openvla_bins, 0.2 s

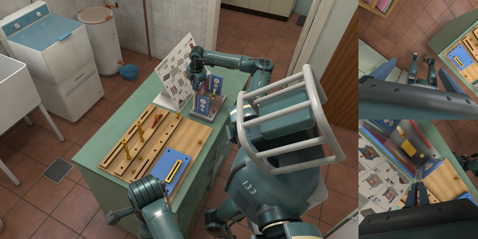R 84 -164 1358, 1 66 75, 54 63 -56, 7. L -68 289 690, 1 66 75, -5 -75 66, 110. Base. Camera 1108, -1 -66 -75

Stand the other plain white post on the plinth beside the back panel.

128 130 131 128 128 128 0 128 128 128 128 128 128 255 128 128 128
